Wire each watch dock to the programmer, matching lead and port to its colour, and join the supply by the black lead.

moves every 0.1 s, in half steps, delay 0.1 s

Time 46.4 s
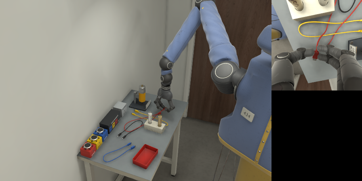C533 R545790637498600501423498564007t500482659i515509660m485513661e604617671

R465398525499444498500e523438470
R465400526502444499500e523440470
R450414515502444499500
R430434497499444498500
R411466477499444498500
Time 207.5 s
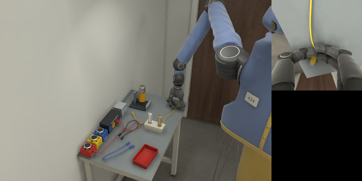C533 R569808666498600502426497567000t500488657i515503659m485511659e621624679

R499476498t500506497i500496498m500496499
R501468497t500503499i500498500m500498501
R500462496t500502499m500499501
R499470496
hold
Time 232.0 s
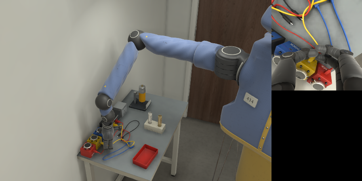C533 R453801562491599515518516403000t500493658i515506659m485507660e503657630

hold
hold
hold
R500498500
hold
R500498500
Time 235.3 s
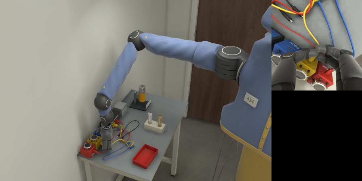C533 R451802562491599515518516403000t500493658i515506659m485509660e502657630

R491496505
R491496505
hold
hold
hold
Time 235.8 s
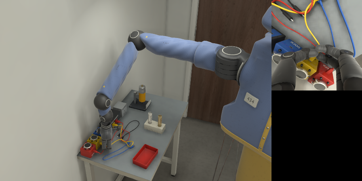C533 R450802563491598515518516403000t500493658i515506659m485510660e502657630

hold
hold
hold
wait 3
R493498505
R491498505
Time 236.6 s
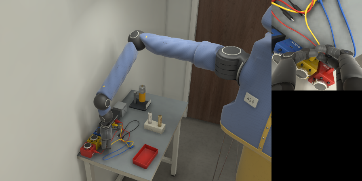C533 R450802563491598515518516403000t500493658i515506659m485509660e502657630

R490496506
R490498506
R488498507
R486498508
hold
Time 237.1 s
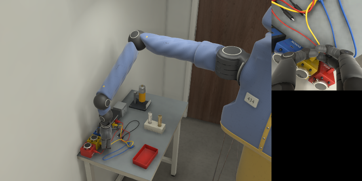C533 R450802563491598515518516403000t500494658i515506659m485510660e502657630

R485496506
Rt500501499i500497499m500493498
R484500504
Rt500502498m500492497
R484502504
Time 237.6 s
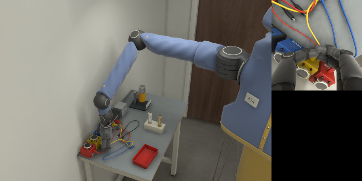C533 R450801564491598515518516403000t500494657i515506659m485511660e503657630

R485502506t500503498i500496498m500491497
R488500507
R487498505
Rt500504497i500495498m500490496
R484500504
Rt500505497m500489496
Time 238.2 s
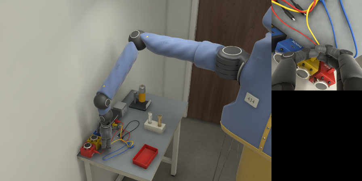C533 R450801564490598515519517403000t500495656i515505659m485511660e503657630

hold
Rt500506497i500494497m500488496
R486500503
R488500502t500500498i500500498m500493497
R492500501t500490502i500510501m500503499
R496500500t500483502i500514501m500510500
R499498498t500482503i500516502m500512501
Rt500482504i500515503
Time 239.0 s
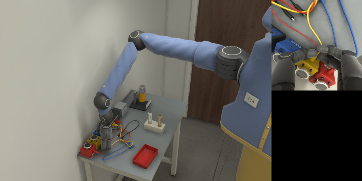C533 R449802564490598515518517403006t500485657i515513658m485516659e503657630

Rt500493502i500513503m500503501
R506488498t500495502i500512503
R507482497
R513474495i500503501
R519466493t500501499i500496500
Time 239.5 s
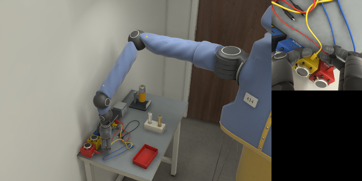C533 R450800563491598515518516403028t500474660i515528661m485522661e503657631

R525458488t500503499i500494499
R528456485
R520470490
hold
Ri500499500
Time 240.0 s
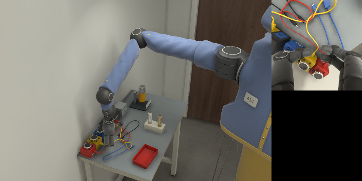C533 R455791561491598515518516403022t500477659i515522660m485522661e506655634

hold
R507496497500498500500t500499500i500501500m500501499
R528488494499492496500i500501500
R549482489495484493500
R570480488495476491500
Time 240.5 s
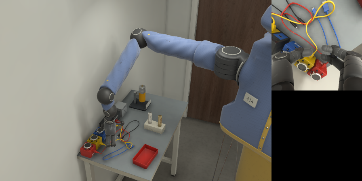C533 R457791560492599514521516403023t500476659i515522660m485522660e506655635

R589482491495470491500
R599488500495470491500
R601494512495470493500
R599502524498472494500
R595510529499476496500
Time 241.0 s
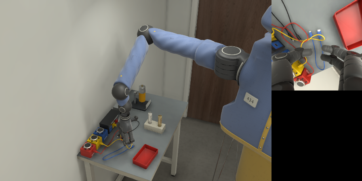C533 R483788560495600508548509413024t500476659i515523660m485522660e516655645

R581514531497482499500
R567516530497486499500e551498536
R551514525499490498500e541502527
R535510519499492498500
R520506512
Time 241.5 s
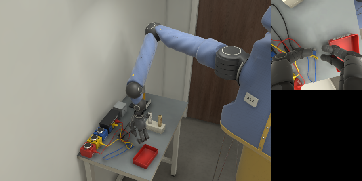C533 R501792568496600506560507421024t500476659i515523660m485522660e528654655

hold
hold
hold
R497496493500524500500
R490496487498550501500
R485496484497566499500
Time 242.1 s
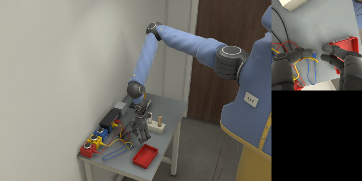C533 R502793569497600506556507417024t500476659i515523660m485522660e529654655

R483496483497572499500
R485498482498576501500
R485498482496576501500
R485496484496574501500
R485496484496576501500
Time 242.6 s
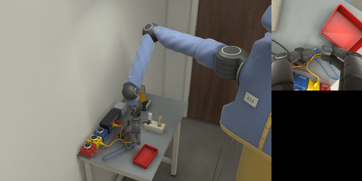C533 R498793565500600505499505400024t500476659i515523660m485522660e524654651

R485496482496576501500
R484496481496578501500
R485496482497576503500
R485498484499574503500
R485496484499568503500
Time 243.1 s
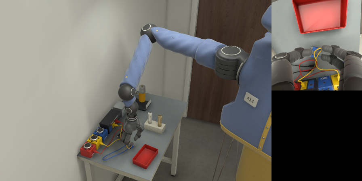C533 R492793560501600501428501431024t500476659i515523660m485522660e521654649

R489496487499558503500
R497498493499532503500
hold
R504496499500502500500
hold
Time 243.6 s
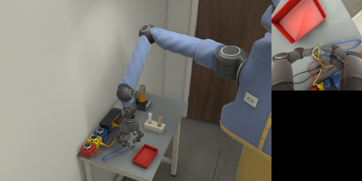C533 R489793557500600500406500465024t500476659i515523660m485522660e519655647

hold
R507516517498504501500t500504500i500496500m500496500
R510536532498508501500t500503499i500498500m500498500
R510546531498508501500t500503500i500497500m500498500
R504542516500506500500t500502499i500498499m500498499
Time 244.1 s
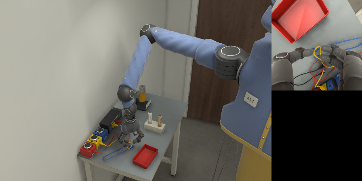C533 R490797560500600500405500469019t500479658i515520660m485520660e521655649

R501524504t500506497i500495498m500495498
Rt500500499i500499500m500499500
Rt500503499i500496499m500497499
R504496500t500504499i500495499m500496499
Rt500504499i500496499
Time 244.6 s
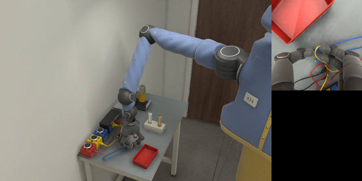C533 R490803562500600500404500471013t500482657i515517659m485517659e520655648

Rt500502500m500498500
Ri500499500
Rt500502500i500497500m500498500
Rt500503499
Rt500503499i500497499m500497499
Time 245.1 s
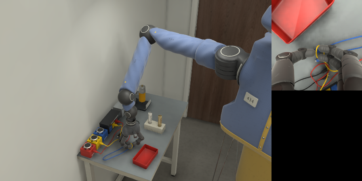C533 R491803562500600500404500471006t500485656i515514658m485514658e520655648

Rt500503499i500497499m500497499
Rm500497500
Rt500502500i500497499m500497500
Rt500502500
R505490502500498500500t500503500i500497500m500497500
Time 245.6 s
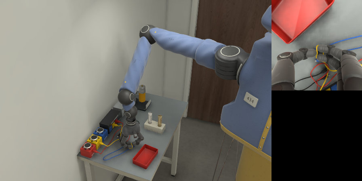C533 R491803562500600500404500471000t500488656i515511658m485511658e520655648

R509474512500492500500
R512466525501482502500t500503499i500497499m500497499
R517474543501470502500t500503499i500496499m500497499
R517488555500458500500
R511498560500452500500t500503499m500497499
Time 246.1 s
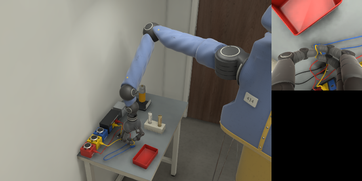C533 R493798568499600500409499458000t500490656i515509659m485510659e527653653

R506502560500448500500t500504499m500496499
R510504558500448500500
R514512557502454499500i500496498e537492524
R516524545502466499500t500504498
R515530533501478502500i500496498m500496498
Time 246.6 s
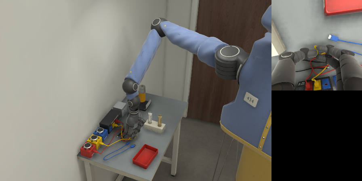C533 R495799583500600500434500425000t500491657i515509659m485509659e538650661

R513530523501484502500
R510522513500490500500
R507510506
hold
hold
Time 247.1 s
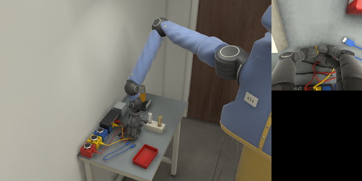C533 R497807590500600500448500414000t500491657i515509659m485508659e539649662

Rt500503498m500497498
Rt500498500i500502500m500502500
Rt500491501i500508501m500509501
Rt500488502i500512501m500512501
Rt500489502
hold
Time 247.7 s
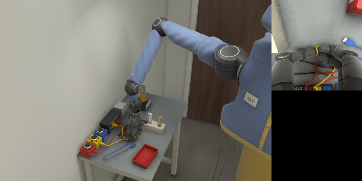C533 R497807590500600500448500414013t500481658i515517660m485517660e539649662

Rt500498500
hold
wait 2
R502494499
R502486499
R503476497500504500500
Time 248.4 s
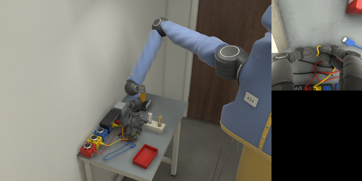C533 R497806590500600500448500414020t500478659i515521660m485520660e539649662

R500460489500512500500
R493452477500522500500
R487456460500536500500
R480468448500548500500
R477482436500556500500
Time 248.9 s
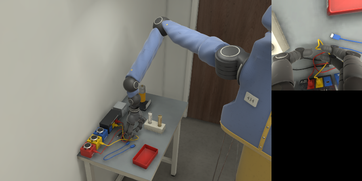C533 R495796584500600499431499428020t500478659i515521660m485520660e540648663

R477496430500558500500
R478500427499560498500
R479500424499560498500
R481502424500560500500
R483504429500556500500
